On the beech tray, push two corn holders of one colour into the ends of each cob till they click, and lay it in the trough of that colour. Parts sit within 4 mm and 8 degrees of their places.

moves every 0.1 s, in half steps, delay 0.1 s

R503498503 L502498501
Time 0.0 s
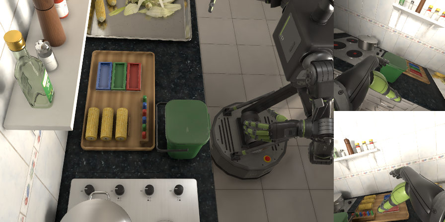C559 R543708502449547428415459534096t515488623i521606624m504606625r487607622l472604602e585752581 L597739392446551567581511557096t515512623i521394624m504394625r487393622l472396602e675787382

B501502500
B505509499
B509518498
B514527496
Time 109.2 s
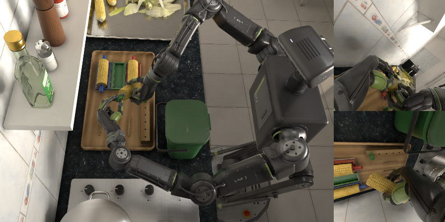C559 R482764433417547529522576438039t515523624i523578625m506577625r490543556l478542551e552705494 L470748408534507594593509465006t514464624i524445625m504441625r489457556l478458551e548761333

hold
hold
hold
R502496499 L505498503497500503500
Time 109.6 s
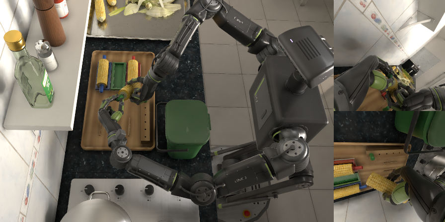C559 R482764433417547529522576438039t515523624i523578625m506577625r490543556l478542551e552705494 L471748409534507594593509466006t514464624i524446625m504441625r489457556l478458551e548761333

L508498506495498503500
L508500508497498503500
L509504510
Li497510496
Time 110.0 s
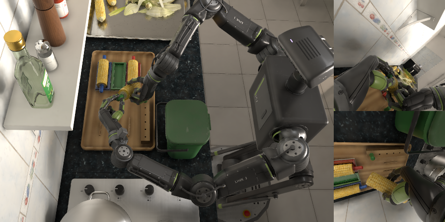C559 R482764433417548529522576438039t516523624i524578625m506577625r490543556l478542551e552705494 L471748409533509594594510466006t514464624i524446625m504441625r489457556l478458551e549761332

hold
hold
hold
L506498507494502502500
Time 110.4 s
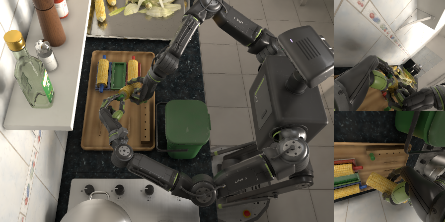C559 R482764433417548529522576438039t516523624i524578625m506577625r490543556l478542551e552705494 L471749410533509594594510466006t514464624i523446625m504441625r489457556l478458551e549762333

L506496507492502502500
L504496507494502502500
hold
L505500505
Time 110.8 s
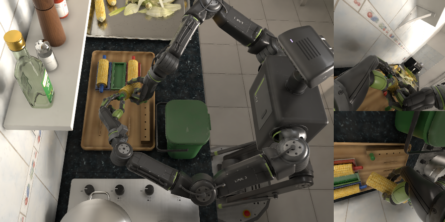C559 R482764433417547529522576438039t516523624i524578625m506577625r490543556l478542551e552705494 L471749410534513593593510465006t514464624i523446625m504441625r489457556l478458551e548760333

hold
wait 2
Lt499489496i499505498m501508496
Lt499500500i500501500m500501500
Lt500502500i500498500m500498500
